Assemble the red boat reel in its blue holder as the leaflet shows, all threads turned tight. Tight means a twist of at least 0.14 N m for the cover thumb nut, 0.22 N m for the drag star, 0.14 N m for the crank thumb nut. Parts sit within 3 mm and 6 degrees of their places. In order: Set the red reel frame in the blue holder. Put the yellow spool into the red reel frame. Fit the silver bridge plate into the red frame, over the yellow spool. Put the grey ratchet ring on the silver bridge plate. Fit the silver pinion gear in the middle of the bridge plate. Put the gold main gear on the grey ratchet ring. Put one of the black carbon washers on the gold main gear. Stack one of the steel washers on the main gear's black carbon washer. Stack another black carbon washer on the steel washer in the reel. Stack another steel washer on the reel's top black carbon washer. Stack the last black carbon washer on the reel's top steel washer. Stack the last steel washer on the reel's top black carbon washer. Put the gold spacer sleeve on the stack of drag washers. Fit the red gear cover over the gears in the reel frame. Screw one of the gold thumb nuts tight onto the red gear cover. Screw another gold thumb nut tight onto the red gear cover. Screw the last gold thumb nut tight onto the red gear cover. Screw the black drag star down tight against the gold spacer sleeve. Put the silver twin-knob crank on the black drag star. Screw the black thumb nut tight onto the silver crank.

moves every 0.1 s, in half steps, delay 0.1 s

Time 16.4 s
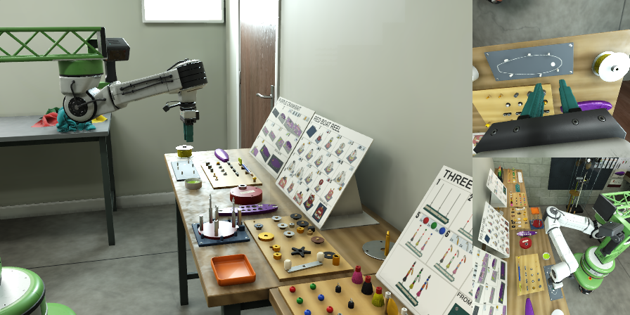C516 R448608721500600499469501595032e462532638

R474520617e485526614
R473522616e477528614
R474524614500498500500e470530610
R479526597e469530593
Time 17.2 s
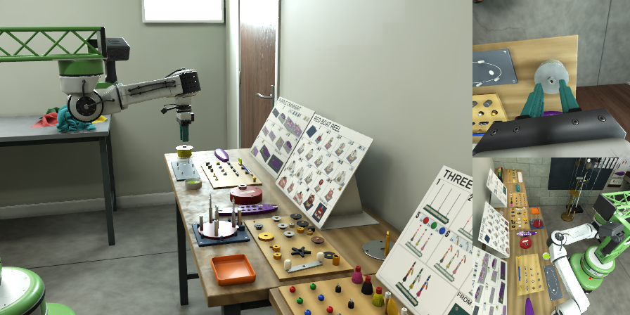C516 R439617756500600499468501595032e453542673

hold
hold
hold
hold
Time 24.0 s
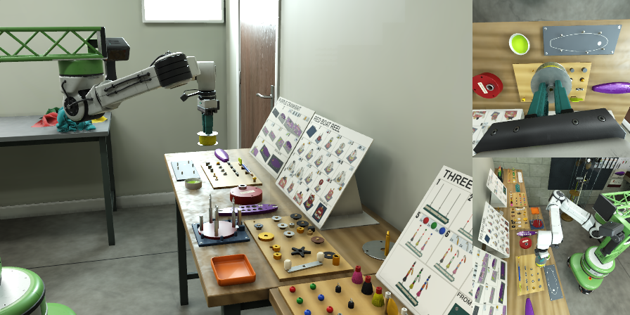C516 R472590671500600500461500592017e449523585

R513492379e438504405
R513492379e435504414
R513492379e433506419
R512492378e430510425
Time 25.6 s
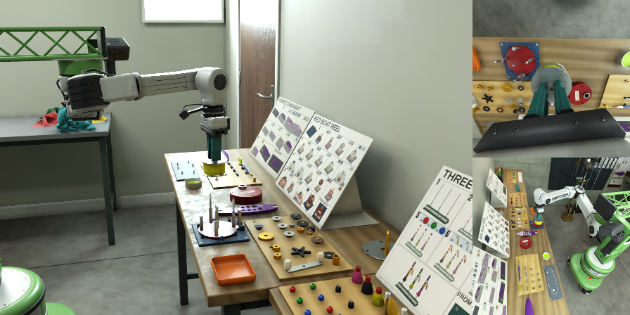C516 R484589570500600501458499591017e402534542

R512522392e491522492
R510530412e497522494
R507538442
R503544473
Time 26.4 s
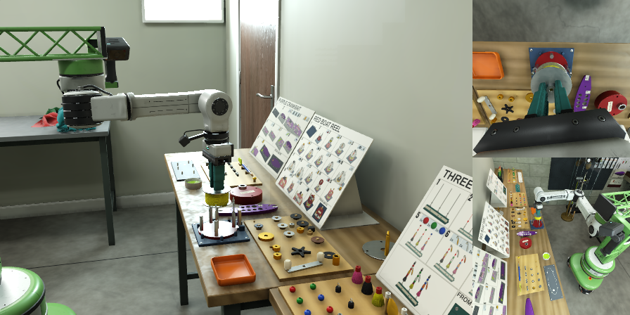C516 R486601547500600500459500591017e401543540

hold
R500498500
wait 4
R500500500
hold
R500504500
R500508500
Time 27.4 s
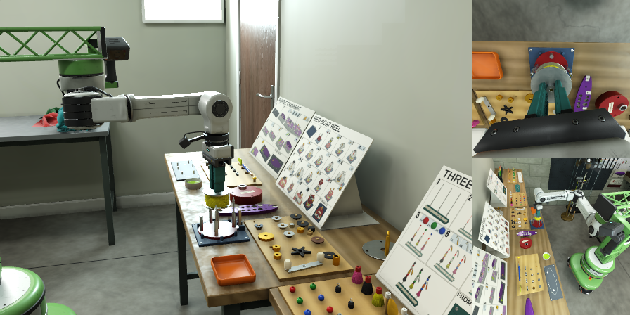C516 R486602547500600500459500591017e400544540

R500510500500498500500
R500510500
R500510500
R500510500
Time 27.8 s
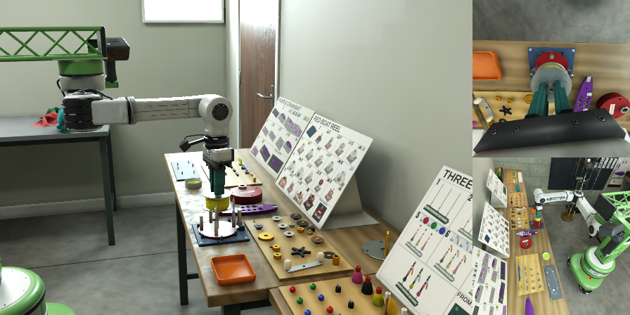C516 R486604547500600500458500591017e401545540

R500508500
hold
hold
hold
R500524500
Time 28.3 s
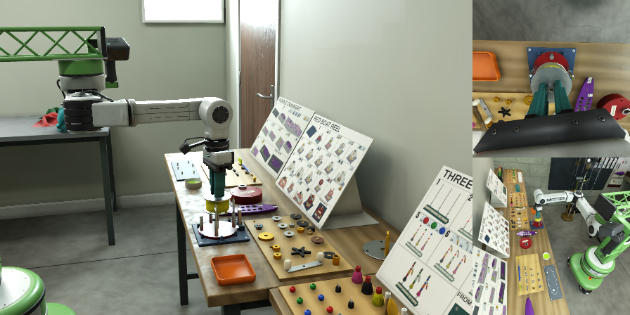C516 R486606547500600500458500591017e401546540

R500548500e499522499
R499562501e501530499
R500556500e503528500
R500544500
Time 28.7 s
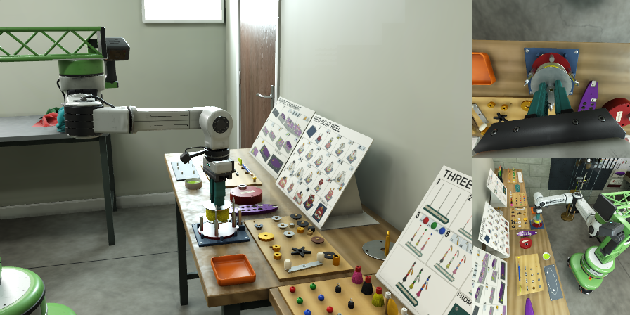C516 R486614547500600500458500591017e401550540

R500528500
hold
R500502500
hold
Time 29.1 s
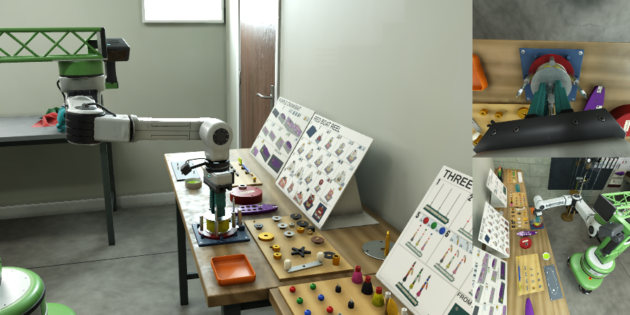C516 R486620547500600500458500591017e401554540

hold
R500500500500500500513
hold
hold
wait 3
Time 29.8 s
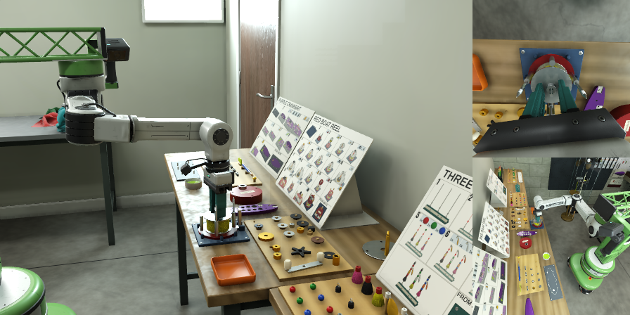C516 R486620547500600500458500591030e401554540

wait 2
R500498500
hold
R500482500
R500456500
R503432508
R511420524500496500500e513452506
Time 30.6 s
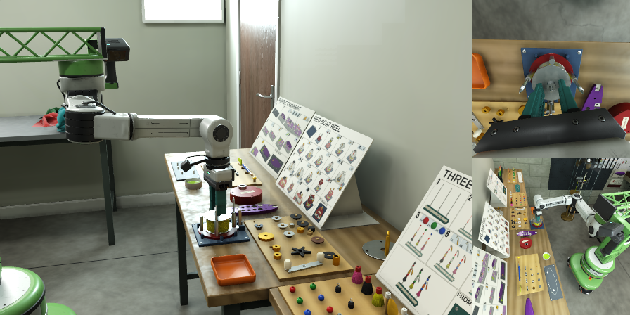C516 R486616547500600500458500591030e401552540

R529430551500492500500e533458514
R548458581500488500500e559474524
R560494604500484500500e574492532
R562516611500482500500
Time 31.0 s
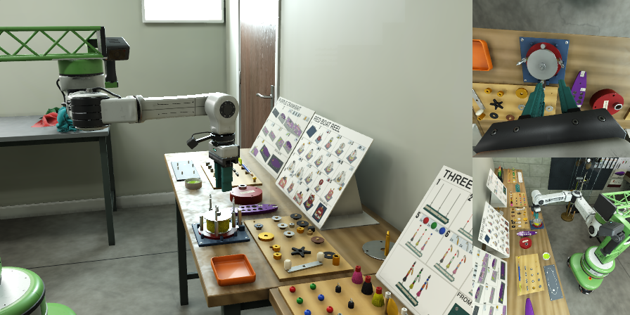C516 R494603560500600500452500588030e411544544

R561528608500482500500
R560538604500484500500
R551538587500486500500
R534528564500490500500
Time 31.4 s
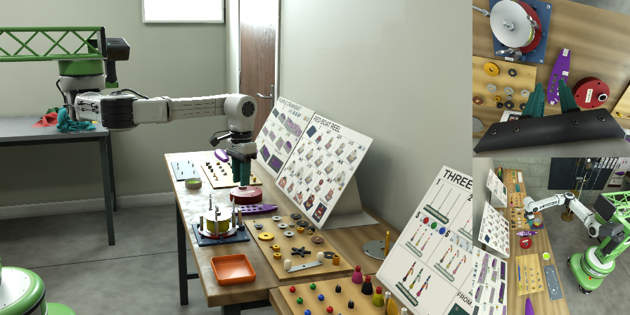C516 R506610582500600500442500581030e427549553

R519516536e523504519
R508506515501498499500
hold
hold
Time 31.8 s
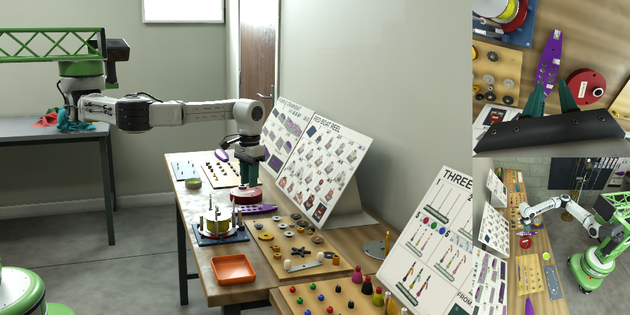C516 R510613589500600500439500579030e430550556

R500500500
hold
B501496500
B501490500
B502484500
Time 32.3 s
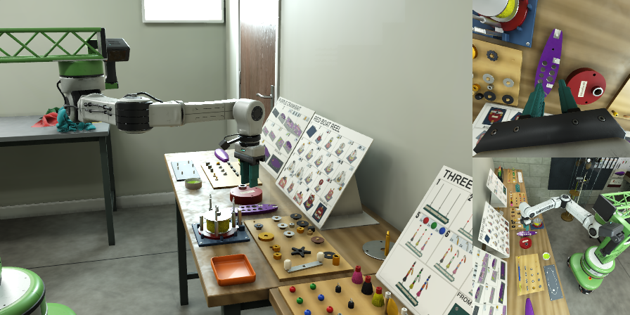C516 R511613588500600500439500579030e431550554

B503477500
B504470500
B505464499
B505459499
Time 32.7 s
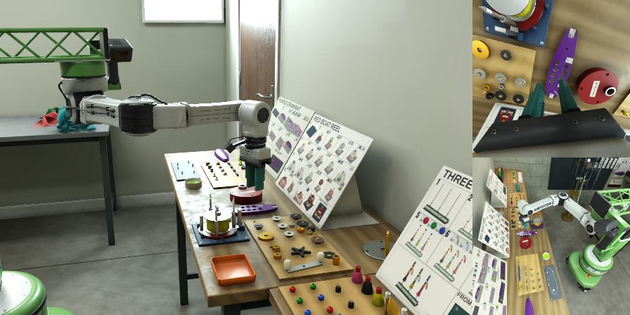C516 R516613577500600500439500579030e437550543

B506453500
B507448500
B508445500
B508441499
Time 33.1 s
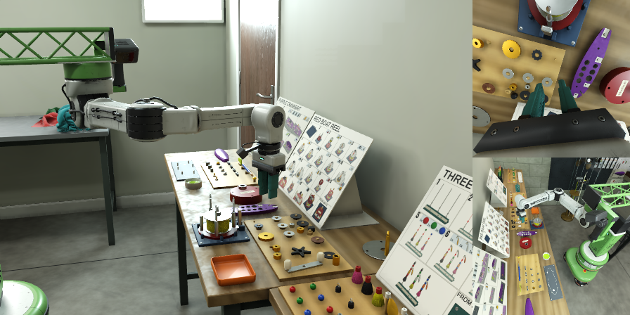C516 R526613558500600500439500579030e448550523

B508438499
B508436500
B508436500
B509435499
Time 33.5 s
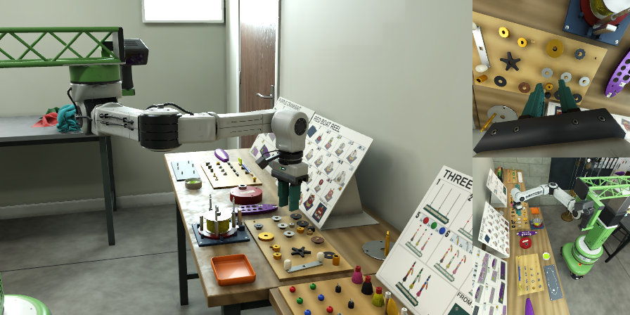C516 R537613537500600500439500579030e458550505

B509435499
B508436500
B508438500
B508441499
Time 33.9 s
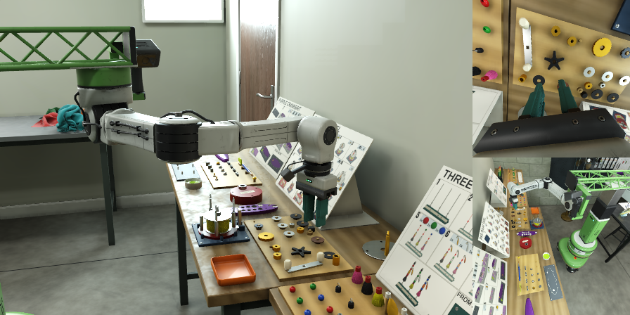C516 R552613509500600500439500579030e474550474

B507445499
B507449500
B506453500
B505458500
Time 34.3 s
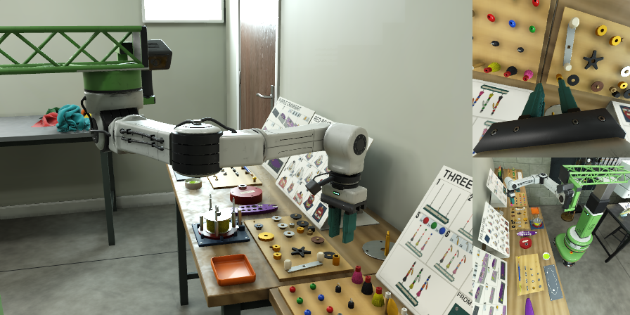C516 R564613488500600500439500579030e485550453

B505464500
B504470499
B503477499
B502484500
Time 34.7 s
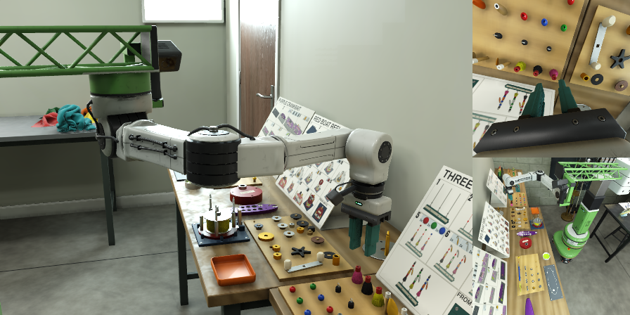C516 R571613474500600500439500579030e491550441

B501491500
hold
hold
hold
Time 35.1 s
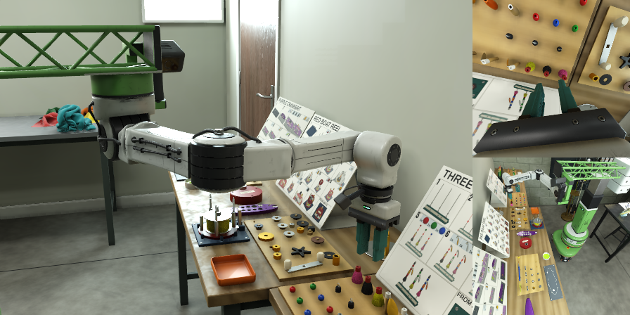C516 R572613471500600500439500579030e492550439

hold
R494498522500498500500
R491496546500496500500
R491494575500492500500
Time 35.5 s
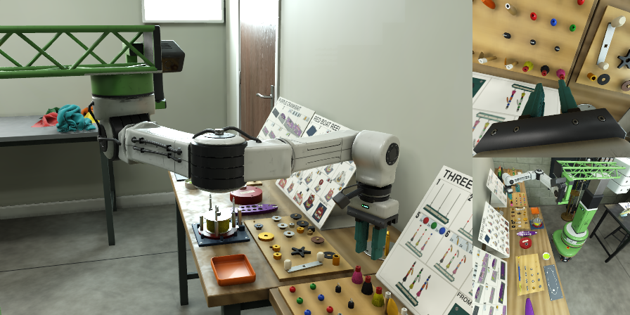C516 R571612476500600500438500579030e493550440

R496494594500488500500e528494526
R509496606500486500500e546494542
R527496604500486500500e561498558
R552498594500486500500e565500571
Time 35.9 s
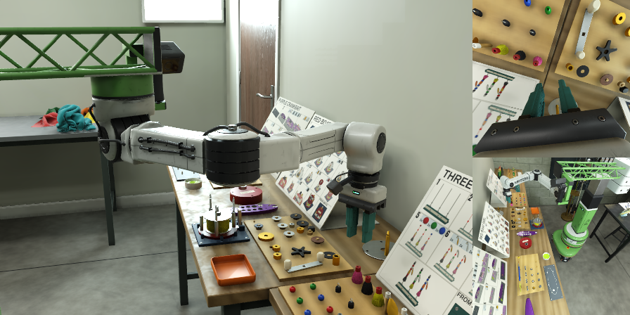C516 R572611494500600500432500573030e499549445

R570504580500484500500e567504583
R583506563500486500500e565508589
R586508546500488500500
R569512528501492499500
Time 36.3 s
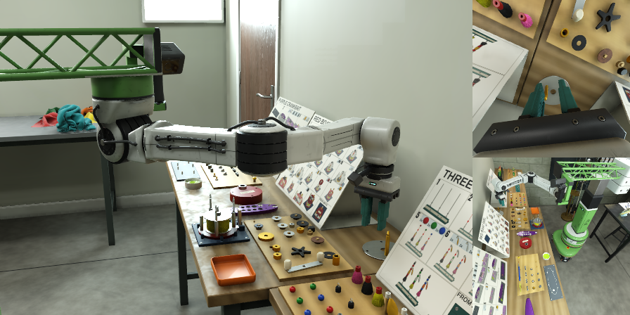C516 R589612510499600500424500565030e516550466

R549518515500494497500
R527512503
R511510502
R503506500
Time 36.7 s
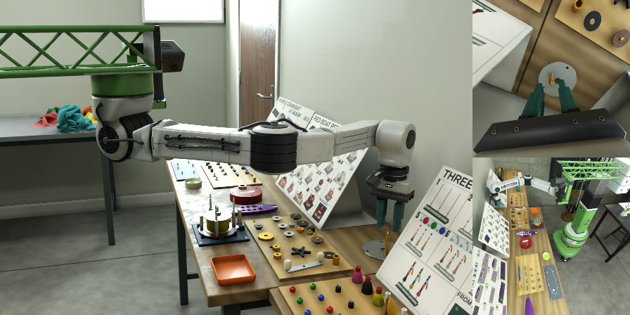C516 R596616512500600500423500563030e519553473

R500502500500500500500
hold
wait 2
R500518500
R500536500
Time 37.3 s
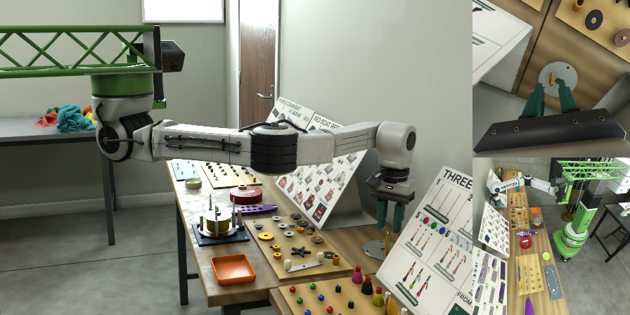C516 R596616512500600500423500563030e519554474

R500550500
R499548499e499524501
R499542499e499518501
R500528500e499512501
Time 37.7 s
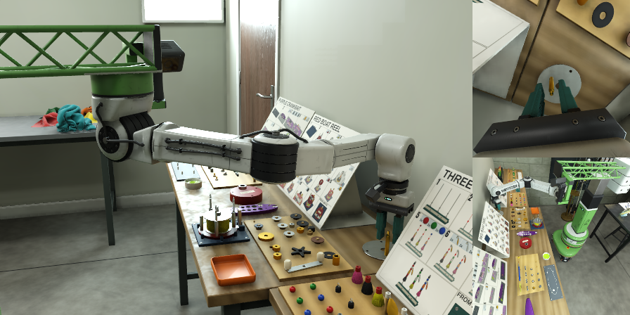C516 R596626512500600500423500563030e519559474

R499516501e503508503
hold
hold
hold
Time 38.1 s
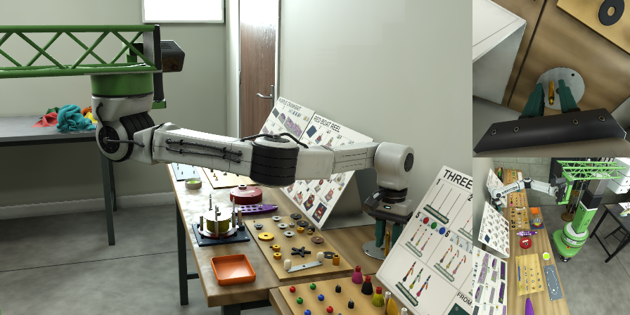C516 R596629512500600500423500563030e519560474

hold
hold
R500498500500500500470
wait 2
R500500500
hold
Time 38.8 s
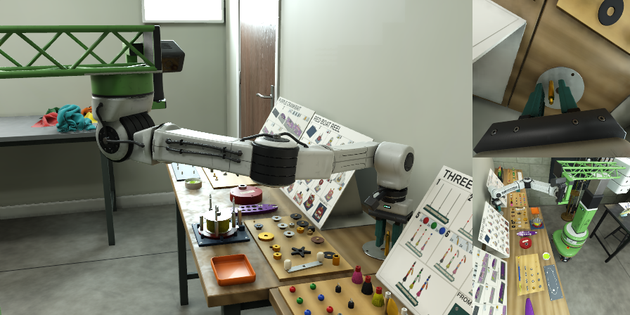C516 R596629512500600500423500563025e519560474

hold
hold
hold
R499496499
R499476499
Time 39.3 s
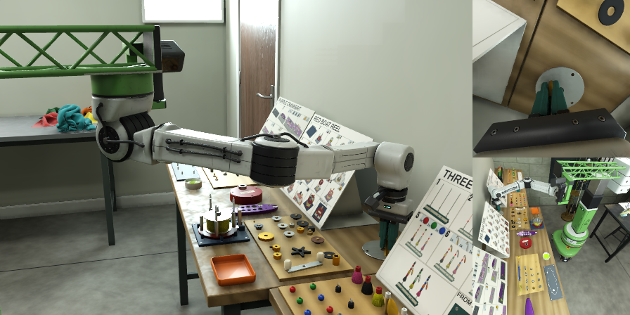C516 R596629512500600500423500563009e519560474

R500450500
R500422500
R493408505500502500500
R471410517500512500500e492444482
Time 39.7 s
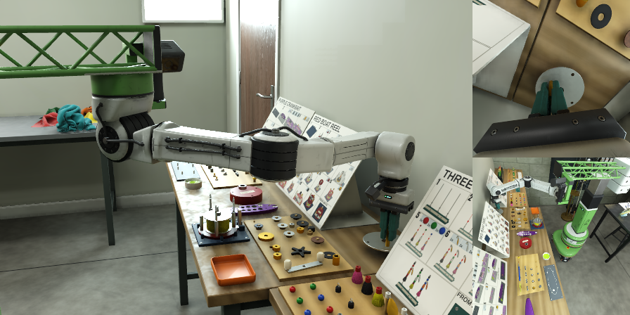C516 R596620512500600500423500563009e519556473

R449424532500524500500e486448474
R426444546501534501500e479456467
R412460555501540501500
R402470560501542501500
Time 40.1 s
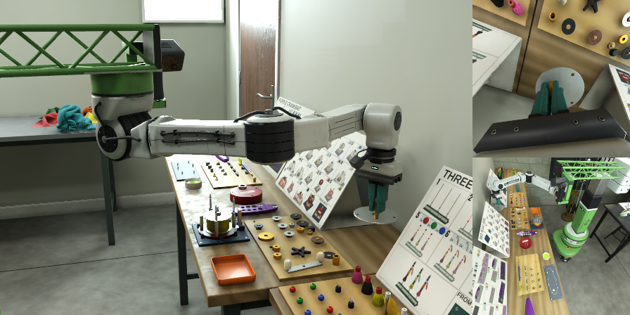C516 R587604518501600500433501574009e516546468

R401480561501542501500
R403490558501542501500e488480484
R412494555501540501500e494478495
R432496541501530501500
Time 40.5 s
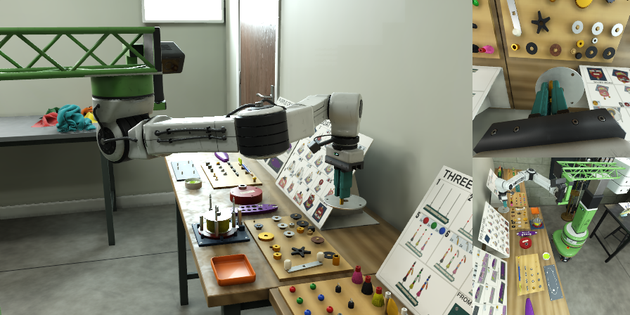C516 R565600531501600500461501592009e512539463

R455500529501520501500
R477498514
hold
R500500500
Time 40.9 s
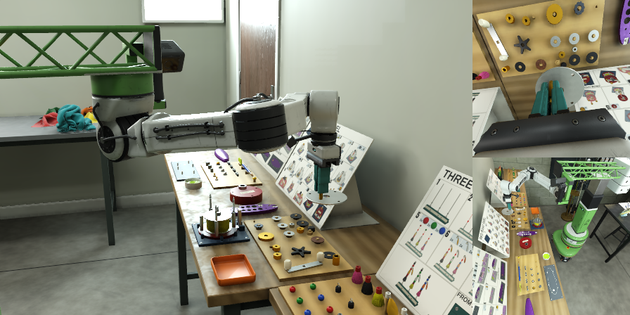C516 R556599536500600500472500596009e512539463

hold
hold
B496500500
B485499500
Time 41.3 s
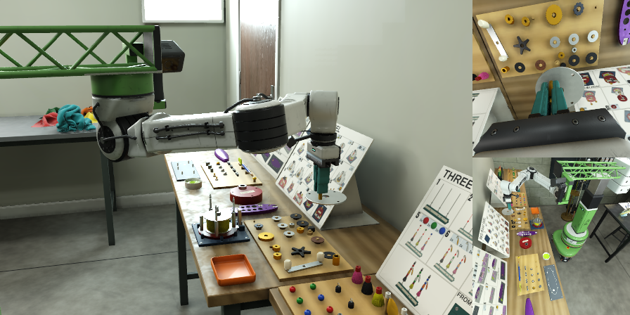C516 R557600536500600500472500596009e511539462

B471499500
B458500500
B449500500
B445499500
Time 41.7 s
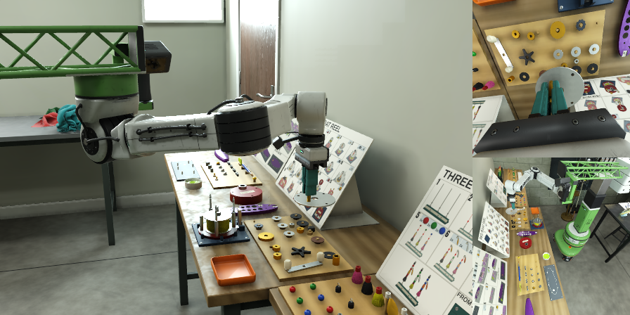C516 R543600531500600500472500596009e495539456

B446499500
B451499500
B461500500
B475500500
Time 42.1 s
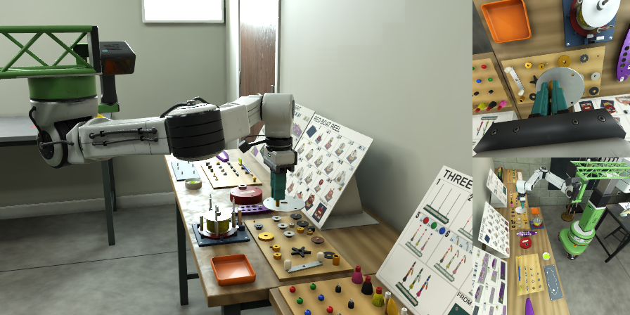C516 R522600523500600500472500596009e476539449

hold
hold
hold
hold
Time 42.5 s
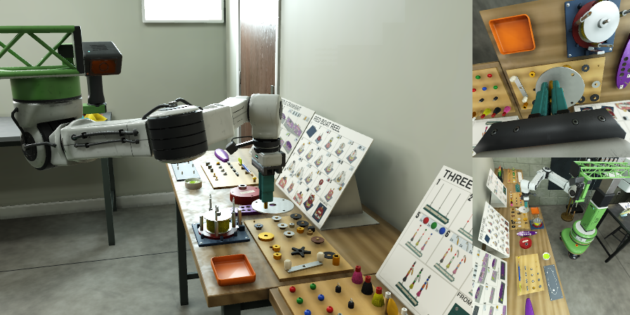C516 R519600522500600500472500596009e474539448

hold
hold
R481496512500508500500 B500500500
R457492526500518500500
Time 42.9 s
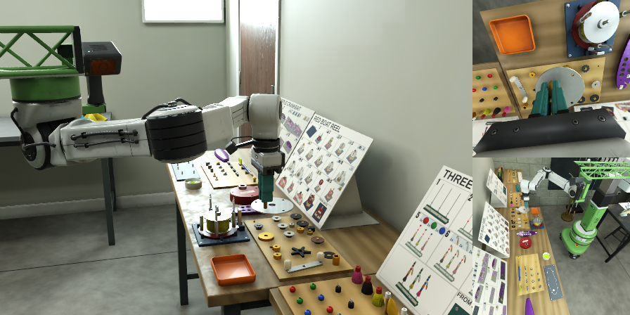C516 R517600522500600500474500597009e474539448

R431488543500530500500
R415486552500538500500e502474513
R404486561500544500500e507468522
R399490563501544501500e510470531
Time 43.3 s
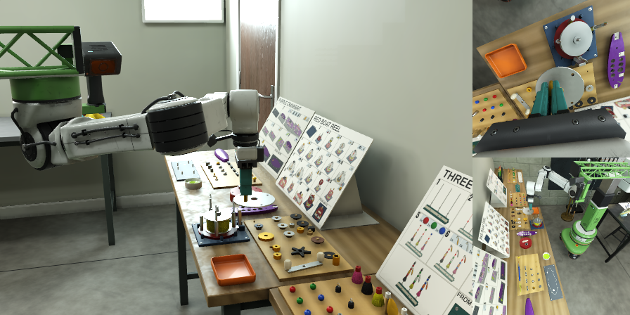C516 R503597531501600500495500600009e474536449

R401496561501544501500e513474536
R408502556501542501500e515478540
R428508543501532501500
R450514531501522501500
